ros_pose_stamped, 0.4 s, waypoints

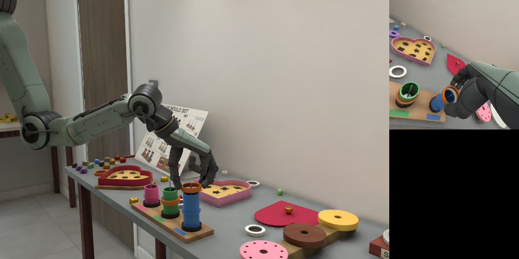R 337 -520 947, 0 0 -100, 84 -54 0, 51, tips 20 21 149, 31 91 150, 8 91 150, -13 51 67. Base. Camera -401 -1114 1262, 77 61 -17, 62 -79 -1
pose: {position: {x: 0.3365, y: -0.5205, z: 0.9471}, orientation: {x: -0.877, y: -0.481, z: -0.002, w: 0.001}}
gripper: {position: 0.0513}
thumb: {thumb_x: 0.0197, thumb_y: 0.0208, thumb_z: 0.1487}
index: {index_x: 0.0308, index_y: 0.0913, index_z: 0.1503}
middle: {middle_x: 0.0084, middle_y: 0.0909, middle_z: 0.1495}
ring: {ring_x: -0.0133, ring_y: 0.0508, ring_z: 0.0674}
base: {forward: 0.0000, left: 0.0000, turn_left: 0.000}

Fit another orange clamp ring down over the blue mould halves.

pose: {position: {x: 0.3366, y: -0.5207, z: 0.9405}, orientation: {x: -0.877, y: -0.481, z: -0.008, w: 0.008}}
gripper: {position: 0.0363}
thumb: {thumb_x: 0.0205, thumb_y: 0.0303, thumb_z: 0.1476}
index: {index_x: 0.0302, index_y: 0.0862, index_z: 0.1497}
middle: {middle_x: 0.0083, middle_y: 0.0866, middle_z: 0.1487}
ring: {ring_x: -0.0132, ring_y: 0.0508, ring_z: 0.0674}
